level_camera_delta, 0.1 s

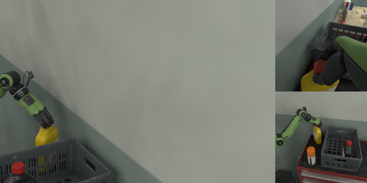R -319 717 1470, 39 87 31, 62 0 -79, 32, tips 15 21 125, 21 67 126, 4 70 125, -12 65 122. Camera 933, 3 36 93, 100 -7 0

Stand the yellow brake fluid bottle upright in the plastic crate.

R501500500500500500484t503533488i499483494m500491497r500499500
